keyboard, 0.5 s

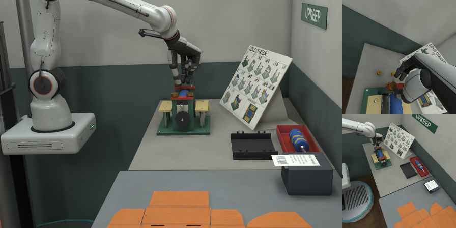R 27 364 1719, 1 100 0, 58 0 81, 33, tips 14 40 176, 34 94 178, 9 94 178, -14 57 94, -30 55 85. Base. Camera 532, -1 28 96, 100 5 0

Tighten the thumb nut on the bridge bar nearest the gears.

> a12 f1 s7 z2 thumb 4 1 0
